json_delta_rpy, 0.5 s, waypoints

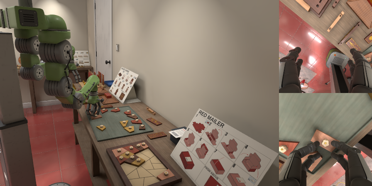R 424 55 36, 0 0 -100, -93 -36 0, 29, tips 18 -22 147, 18 23 147, -18 22 147, -18 -22 146. L 459 463 209, 0 0 -100, 34 -94 0, 126, tips 18 74 147, 18 -74 147, -18 -74 147, -18 74 147. Base. Camera -284 -1114 640, 68 67 -30, 71 -70 4

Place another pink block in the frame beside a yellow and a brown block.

{"right": {"position": {"x": 0.4, "y": 0.2, "z": -2.4}, "rotation": {"roll": 0.1, "pitch": -0.1, "yaw": 0.0}, "grip": 0.03, "thumb": {"thumb_x": 0.0, "thumb_y": 8.4, "thumb_z": -1.4}, "index": {"index_x": 0.0, "index_y": -10.9, "index_z": -1.9}, "middle": {"middle_x": 0.0, "middle_y": -9.6, "middle_z": -1.3}, "ring": {"ring_x": 0.0, "ring_y": 9.6, "ring_z": -1.3}}, "left": {"position": {"x": 0.0, "y": 0.2, "z": -0.1}, "rotation": {"roll": 0.1, "pitch": 0.0, "yaw": 0.0}}, "base": {"forward": -0.1, "left": -0.1, "turn_left": 0.0}}
